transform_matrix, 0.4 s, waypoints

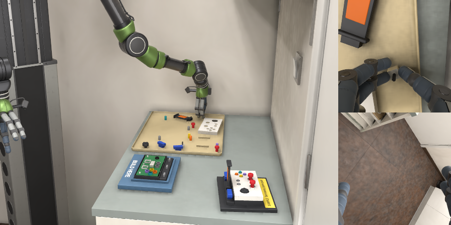R 310 -220 1003, 58 -1 -82, 82 0 58, 126, tips 0 -75 146, 12 74 147, -12 74 147. L 174 738 853, 2 -3 -100, -48 88 -4, 10, tips 0 14 146, 12 -13 146, -12 -13 147. Base. Camera 1600 -653 1534, -73 61 -32, 64 77 0
right matrix: 0.004 0.816 0.578 0.310 1.000 -0.001 -0.005 -0.220 -0.003 0.578 -0.816 1.003; gripper: 0.126; thumb: 0.000 -0.075 0.146; index: 0.012 0.074 0.147; middle: -0.012 0.074 0.147
left matrix: -0.879 -0.477 0.018 0.174 -0.477 0.878 -0.031 0.738 -0.001 -0.036 -0.999 0.853; gripper: 0.010; thumb: 0.000 0.014 0.146; index: 0.012 -0.013 0.146; middle: -0.012 -0.013 0.147
base: 0.000 0.000 0.000

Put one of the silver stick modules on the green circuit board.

right matrix: 0.004 0.816 0.578 0.310 1.000 -0.002 -0.004 -0.221 -0.003 0.578 -0.816 1.003
left matrix: -0.883 -0.469 0.013 0.179 -0.469 0.882 -0.036 0.727 0.005 -0.038 -0.999 0.886; gripper: 0.000; thumb: 0.000 0.011 0.146; middle: -0.012 -0.008 0.145
